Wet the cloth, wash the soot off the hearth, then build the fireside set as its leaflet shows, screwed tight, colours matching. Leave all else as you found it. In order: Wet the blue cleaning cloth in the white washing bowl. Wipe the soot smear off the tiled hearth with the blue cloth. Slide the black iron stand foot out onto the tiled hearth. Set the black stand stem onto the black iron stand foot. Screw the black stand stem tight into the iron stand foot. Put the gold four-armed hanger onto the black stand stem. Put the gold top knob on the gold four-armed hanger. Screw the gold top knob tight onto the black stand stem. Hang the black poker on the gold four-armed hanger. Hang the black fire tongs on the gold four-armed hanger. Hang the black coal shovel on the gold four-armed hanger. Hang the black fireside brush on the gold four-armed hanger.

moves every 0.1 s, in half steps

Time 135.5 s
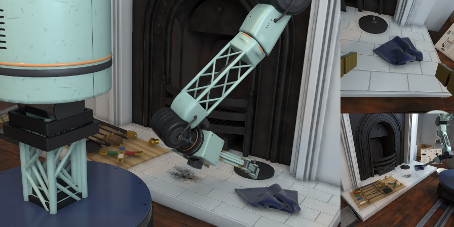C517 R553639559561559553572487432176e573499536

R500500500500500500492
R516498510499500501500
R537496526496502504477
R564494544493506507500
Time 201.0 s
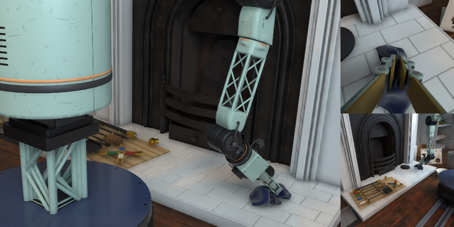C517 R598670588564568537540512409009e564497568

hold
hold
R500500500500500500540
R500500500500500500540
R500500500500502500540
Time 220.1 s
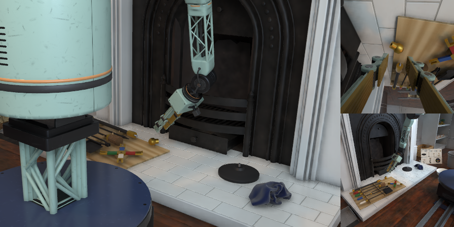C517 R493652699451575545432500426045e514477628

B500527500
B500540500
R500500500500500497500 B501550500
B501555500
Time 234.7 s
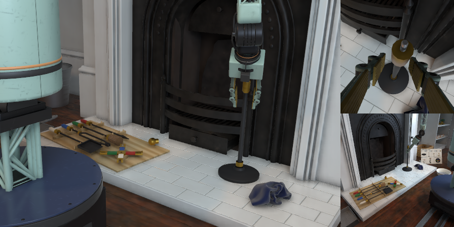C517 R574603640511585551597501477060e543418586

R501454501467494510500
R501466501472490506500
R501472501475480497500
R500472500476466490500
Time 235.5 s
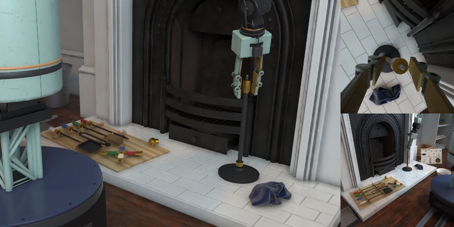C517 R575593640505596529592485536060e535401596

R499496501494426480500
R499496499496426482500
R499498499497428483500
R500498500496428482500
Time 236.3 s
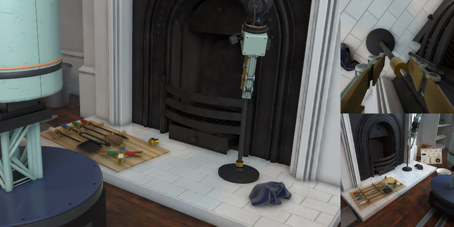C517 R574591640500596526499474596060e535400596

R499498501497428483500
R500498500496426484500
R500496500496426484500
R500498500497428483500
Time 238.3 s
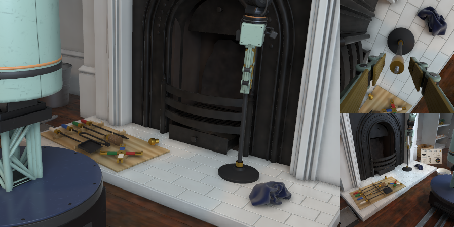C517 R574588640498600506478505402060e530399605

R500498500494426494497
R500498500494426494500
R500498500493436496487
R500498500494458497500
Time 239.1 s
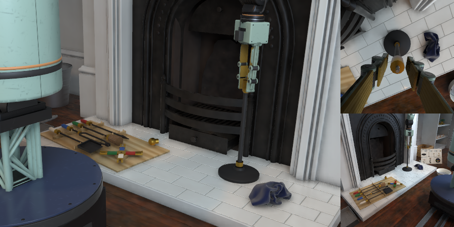C517 R574587640500600500535500406046e527399608

hold
R499500499500502500460
R499502499500506500460
R500502500500534500460
R500500500500566500463
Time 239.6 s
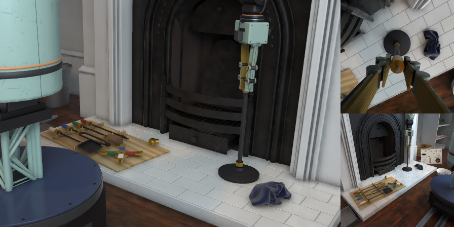C517 R574587640500600500525500403030e527399608

R500500500500580500500
R501500499500580500500
R501500499500580500500
R500500500500582500500
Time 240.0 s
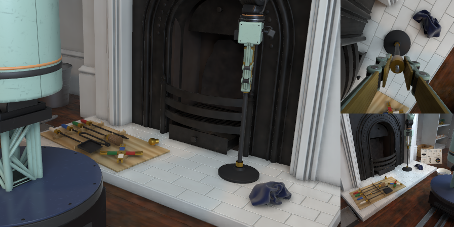C517 R574587640500600500464500407029e527399608

R500500500500582500500
R500498500500580500500
R501498499500580500500
R501498499500580500500
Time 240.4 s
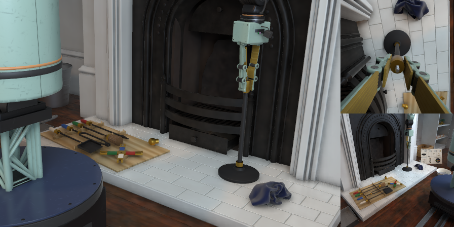C517 R574587640500600500416500445029e527399608

R500498500500582500500
R500498500500582500500
R500498497500580500500
R500498497500580500500
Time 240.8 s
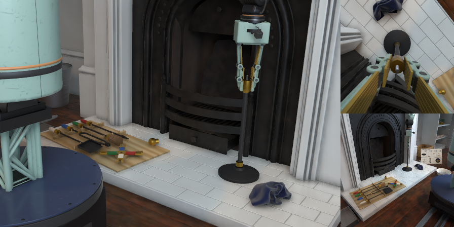C517 R574587640500600500400500504029e527399608

R499498499500580500500
R499498499500580500500
R499498499499580501500
R499498499499580501500
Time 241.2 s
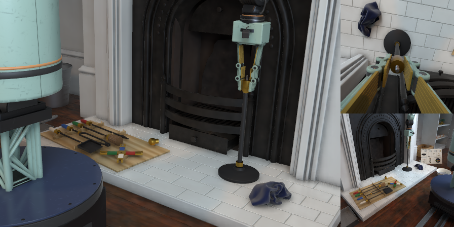C517 R574587640500600501421500562029e527399608

R499498499499580501500
R499498499500582500500
R499498499500582500500
R499498499500580500500
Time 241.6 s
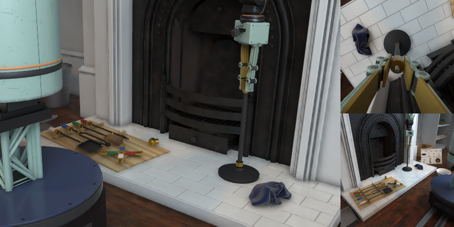C517 R574588640500600500472500596029e527399608

R499498499499580501500
R500498500499580501500
R499498499500580500500
R499498499500580500500
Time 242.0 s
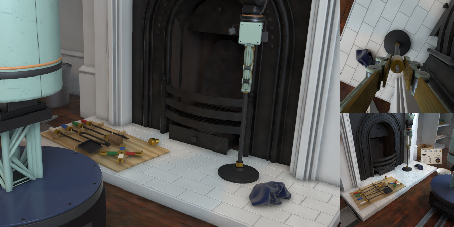C517 R574588640500600500533500594029e527399608

R500498500500580500500
R500498500500580500500
R500498500500582500500
R500498500500582500500
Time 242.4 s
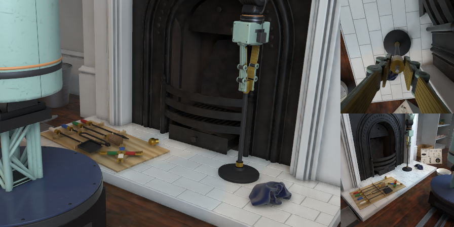C517 R574588640500600500582500557029e527399608

R500498500500580500500
R500498500500580500500
R500498500500580500500
R500498500500580500500
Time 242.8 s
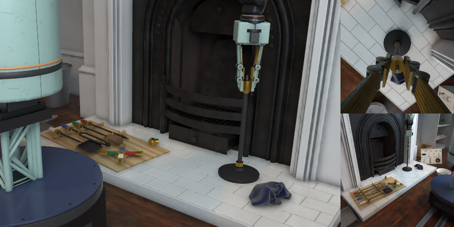C517 R574588640500600500600500499029e527400608

R500498500500580500500
R500496500500580500500
R500496500501582499500
R500496500501562499500
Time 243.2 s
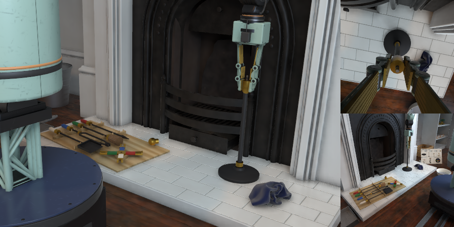C517 R574588640500600500581500441029e527400608

R500496500500528500500
hold
R500496500500500500500
hold
R500496500500500500513
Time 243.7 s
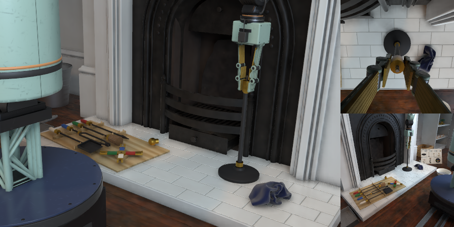C517 R574588640500600500572500431029e527400608

hold
hold
R500498500
hold
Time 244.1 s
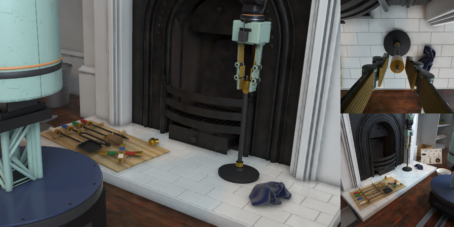C517 R574587640500600500572500431043e527399608

hold
R500500500500482500500
R500500500500448500500
R500500500500426500500
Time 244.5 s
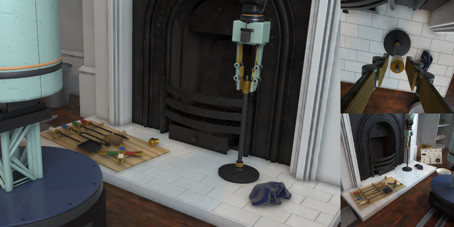C517 R574587640500600500588500452042e527399608

R500500500500420500500
R500500500500418500500
R500500500500418500500
R500500500500420500500
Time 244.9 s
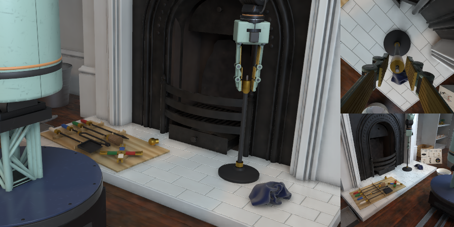C517 R574587640500600500599500512042e527399608

R500500500499420501500
R500500500499418501500
R500500500500418500500
R500500500500420500500
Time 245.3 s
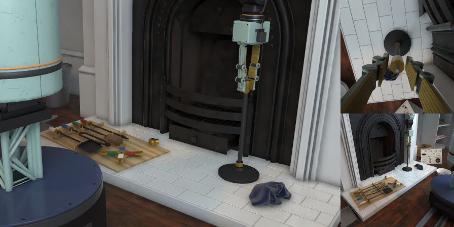C517 R574587640500600500573500568042e527399608

R500500500500420500500
R500500500500418500500
R500500500500418500500
R500500500499420501500
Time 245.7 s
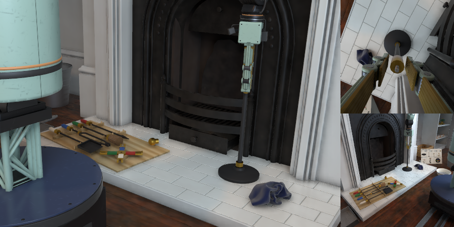C517 R574587640500600499519500598042e527399608

R500500500499420501500
R500500500501420501500
R500500500501420501500
R501500499500418500500
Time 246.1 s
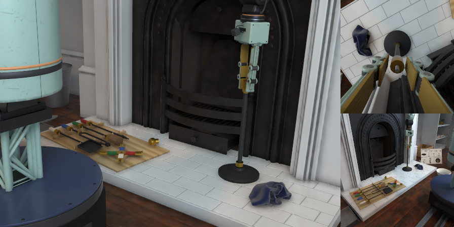C517 R574587640500600500458500591042e527399608

R500500500500418500500
R500500500500420500500
R500500500500420500500
R500500500500420500500
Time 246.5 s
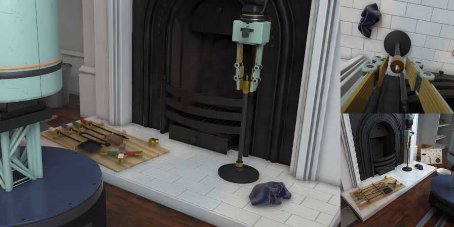C517 R574587640500600499413500549042e527399608

R500500500500420500500
R500500500500422500500
R500500500500422500500
R500500500500422500500
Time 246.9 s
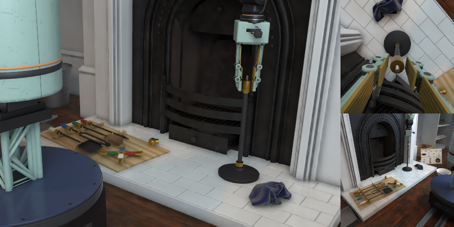C517 R574587640500600500400500491042e527399608

R500500500500422500500
R500500500500422500500
R500500500500422500500
R500500500500422500500
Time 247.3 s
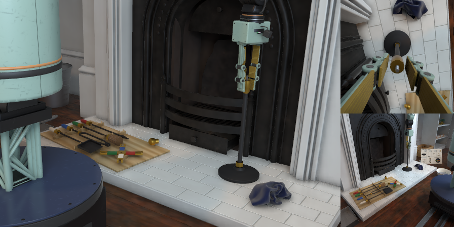C517 R574587640500600500423500436042e527399608

R500500500500422500500
R500500500500424500500
R500500500500422500500
R500500500500422500500
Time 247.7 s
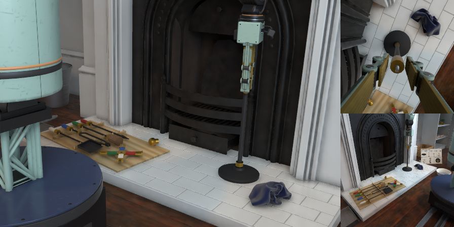C517 R574587640501600500473500404042e527399608

R500500500500422500500
R500500500500424500500
R500500500500422500500
R500500500499438501500
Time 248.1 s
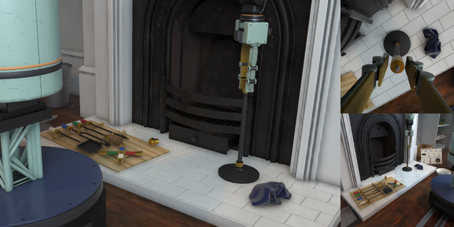C517 R574587640500600500531500405042e527399608

R501500499499470501500
R500500500500492500500
R500500500
R500500500500502500460
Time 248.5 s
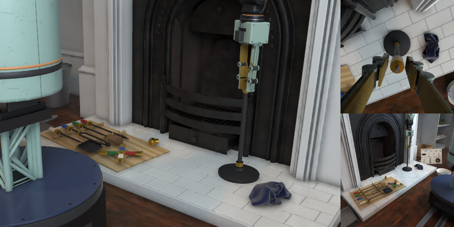C517 R574587640500600500538500408042e527399608

R500500500500502500460
R500500500500500500460
R500500500500500500463
hold
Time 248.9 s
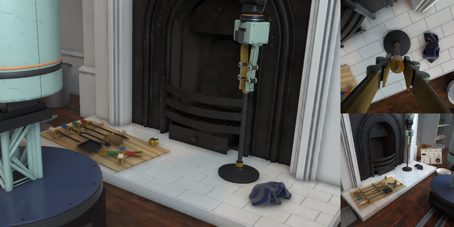C517 R574587640500600500538500407029e527399608

hold
R500500500500516500500
R500500500500546500500
R500500500500570500500
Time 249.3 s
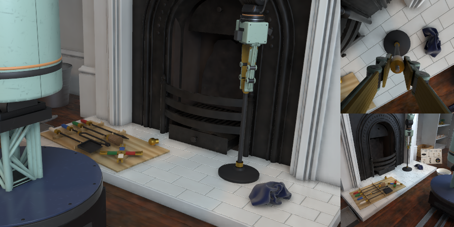C517 R574587640500600500515500401029e527399608

R500500500500578500500
R500500500500578500500
R500500500501578499500
R500500500501578499500
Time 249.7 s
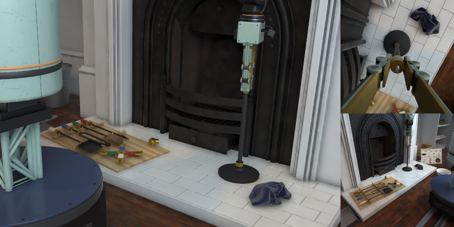C517 R574587640500600500456500410029e527399608

R500500500500578500500
R500500500500576500500
R500500500500576500500
R500500500500578500500
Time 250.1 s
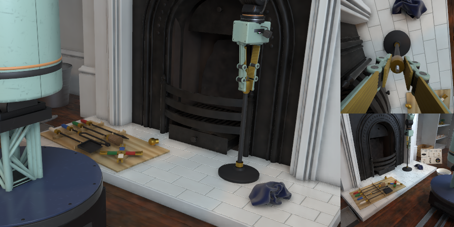C517 R574587640500600500413500450029e527399608

R500500500500578500500
R500500500500578500500
R500500500499578499500
R500500500499580499500
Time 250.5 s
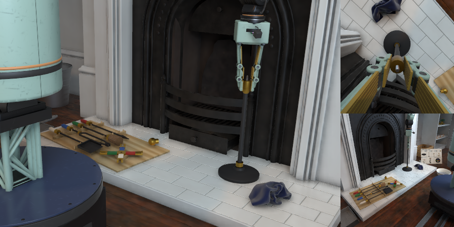C517 R574587640500600499400500508029e527400608

R500498500501580499500
R500498500501580499500
R500498500499582499500
R500498500499582499500
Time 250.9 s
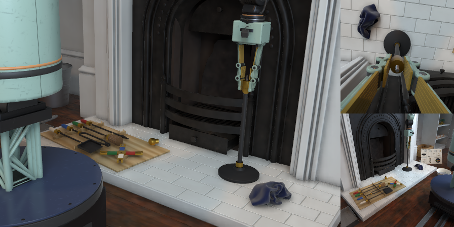C517 R574587640500600500424500565029e527399608

R501498499499580499500
R501498499499580499500
R500498500499580499500
R500498500499580499500
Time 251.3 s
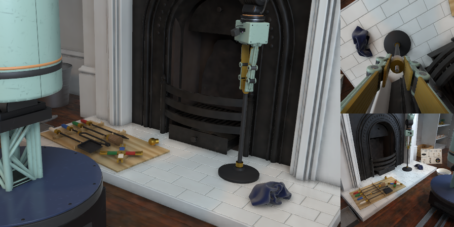C517 R574587640500600500476500597029e527400608

R500498500499582499500
R500498500500582500500
R500498500500582500500
R500498500500580500500
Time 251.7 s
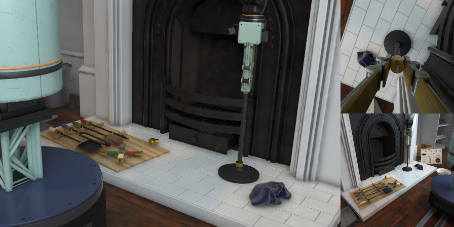C517 R574587640500600500538500592029e527400608

R501498499500580500500
R501498499500580500500
R500498500500582500500
R500498500500582500500
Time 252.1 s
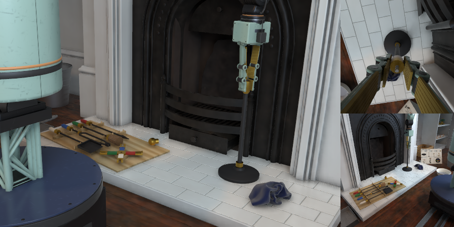C517 R574587640500600500585500553029e527400608

R500498500500580500500
R500498500500580500500
R500498500500582500500
R501498499500582500500
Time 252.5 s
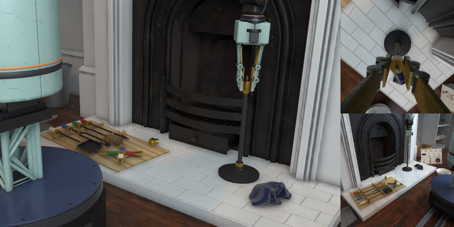C517 R574588640499600500600501493029e527400608

R501498499500580500500
R500498500499580499500
R500498500499580499500
R500498500500566500500
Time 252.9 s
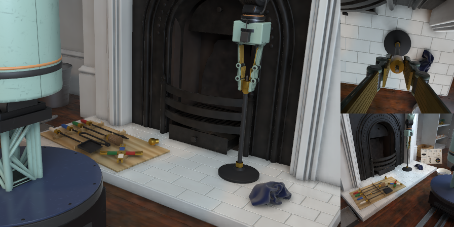C517 R574588640499600500578500437029e527400608

R500498500500534500500
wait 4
R500496500
hold
hold
R500496500500500500513
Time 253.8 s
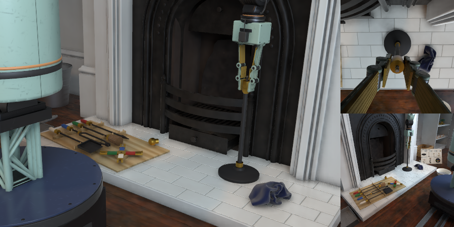C517 R574588640500600500572500431029e527400608

hold
hold
hold
hold
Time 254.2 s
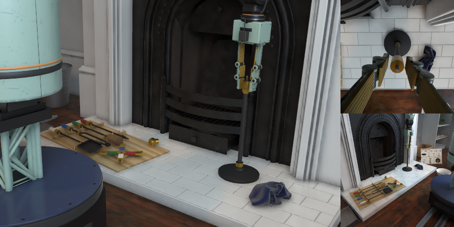C517 R574587640500600500572500431042e527399608

hold
R500500500500484500500
R500500500500454500500
R500500500500430500500
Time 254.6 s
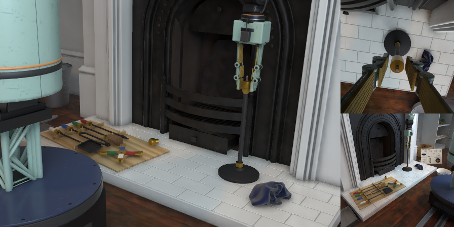C517 R574587640500600500586500449042e527399608

R500500500501422499500
R500500500501422499500
R500500500500422500500
R500500500500422500500
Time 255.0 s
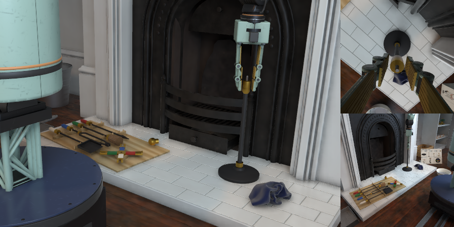C517 R574587640500600500600500508042e527399608

R500500500500422500500
R500500500500422500500
R500500500500422500500
R500500500500424500500
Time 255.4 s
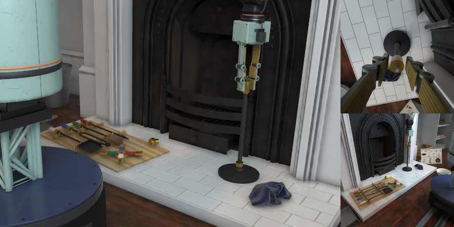C517 R574587640500600500578500563042e527399608

R500500500500422500500
R500502500500422500500
R500500500500422500500
R500500500500424500500
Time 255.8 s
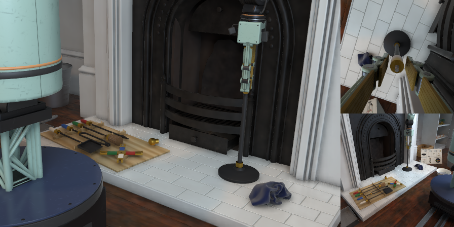C517 R574587640500600500529500596042e527399608

R500500500500424500500
R501502499500422500500
R500500500500420500500
R500500500500418500500
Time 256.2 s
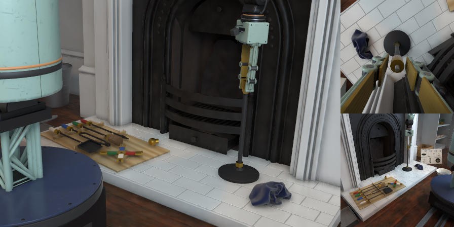C517 R574587640499600500469500595042e527399608

R500500500500418500500
R499500499501420501500
R499500499501420501500
R500500500500420500500
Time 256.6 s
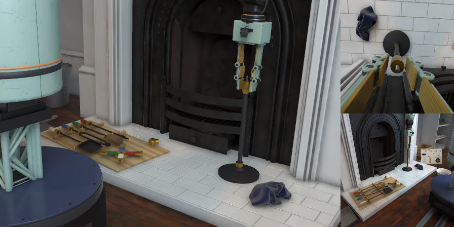C517 R574587640499600500419499559042e528399608

R500500500500420500500
R500500500501418499500
R500500500501418499500
R500500500500420500500
